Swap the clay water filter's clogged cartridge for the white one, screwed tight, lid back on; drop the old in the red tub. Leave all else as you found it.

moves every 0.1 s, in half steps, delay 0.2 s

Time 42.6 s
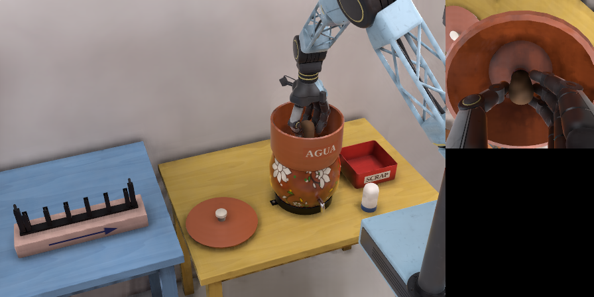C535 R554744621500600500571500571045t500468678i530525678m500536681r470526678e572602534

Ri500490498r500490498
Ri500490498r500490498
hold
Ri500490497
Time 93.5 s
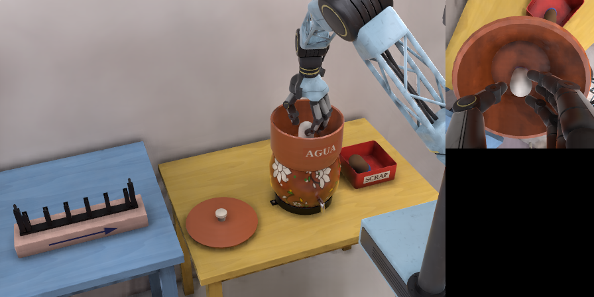C535 R554736622499600501584501446063t500459676i530527678m500546679r470528678e564603526

R500432500500470500500t500495500i500509501m500505500r500507501
R502446500500476500500t500499500m500501500
R502458500498480500500t500501500i500501500m500498500
R500476500t500502500m500497500
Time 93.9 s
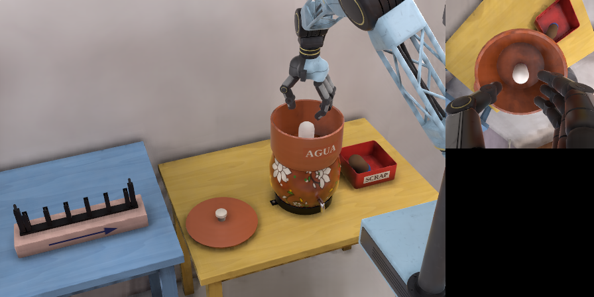C535 R554722622500600501594500465078t500452676i530544678m500553678r470544678e572596522

Rm500497500
R500500500500500500500m500497500
Rm500497500
Ri500501501r500501500
Rt500493503i500511502m500505502r500515502
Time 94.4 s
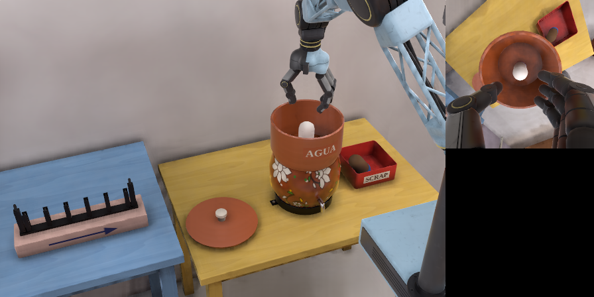C535 R554719622500600500596500470072t500454676i530543678m500549678r470544678e573595522

Rt500477505i500538502m500521504r500537501
Rt500461502i500563490m500529502r500560491
Rt500461498i500557485m500529500r500559483
Ri500545478m500524497
Ri500521487m500515497r500520488
